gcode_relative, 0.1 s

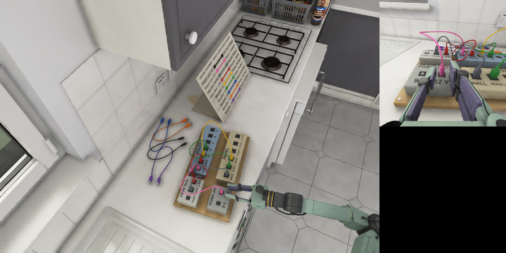R 678 -267 84, 98 1 -21, 2 -100 5, 26. Base. Camera 609 254 1197, 25 -56 -79, -94 -33 -6

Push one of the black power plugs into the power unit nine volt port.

G91 G1 X3.8 Y-6.8 Z9.8 A-2.5 B5.7 C1.2 S26.2
